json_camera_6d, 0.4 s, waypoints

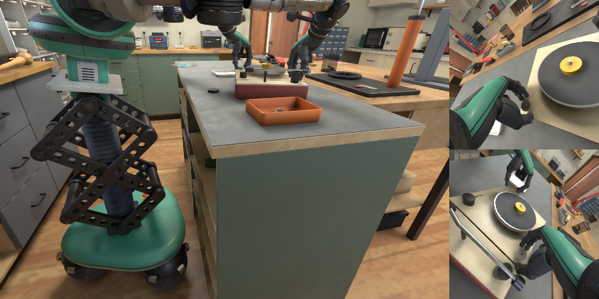R 245 -255 760, -2 88 47, -18 -47 87, 35, tips 15 21 124, 24 72 125, 6 71 125, -10 41 66, -21 40 59. L 70 -350 931, -1 88 47, -79 28 -55, 35, tips 15 -22 124, 24 -72 125, 7 -72 125, -10 -40 66, -22 -39 59. Base. Camera 1057, 1 -88 -47
{"right": {"position": [0.245, -0.255, 0.760], "rotation": [-0.983, 0.068, -0.169, -0.181, -0.465, 0.867], "gripper": 0.035, "thumb": [0.015, 0.021, 0.124], "index": [0.024, 0.072, 0.125], "middle": [0.006, 0.071, 0.125], "ring": [-0.010, 0.041, 0.066], "little": [-0.021, 0.040, 0.059]}, "left": {"position": [0.070, -0.350, 0.931], "rotation": [0.613, 0.376, -0.695, -0.790, 0.278, -0.546], "gripper": 0.035, "thumb": [0.015, -0.022, 0.124], "index": [0.024, -0.072, 0.125], "middle": [0.007, -0.072, 0.125], "ring": [-0.010, -0.040, 0.066], "little": [-0.022, -0.039, 0.059]}, "base": [0.000, 0.000, 0.000]}

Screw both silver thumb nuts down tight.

{"right": {"position": [0.244, -0.254, 0.760], "rotation": [-0.968, 0.101, -0.231, -0.251, -0.457, 0.853], "gripper": 0.035, "thumb": [0.015, 0.021, 0.124], "index": [0.024, 0.071, 0.125], "middle": [0.006, 0.072, 0.125], "ring": [-0.010, 0.041, 0.066], "little": [-0.021, 0.040, 0.059]}, "left": {"position": [0.069, -0.350, 0.932], "rotation": [0.670, 0.362, -0.648, -0.742, 0.306, -0.597], "gripper": 0.035, "thumb": [0.015, -0.022, 0.124], "index": [0.024, -0.073, 0.125], "middle": [0.007, -0.072, 0.125], "ring": [-0.010, -0.040, 0.066], "little": [-0.021, -0.039, 0.060]}, "base": [0.000, 0.000, 0.000]}
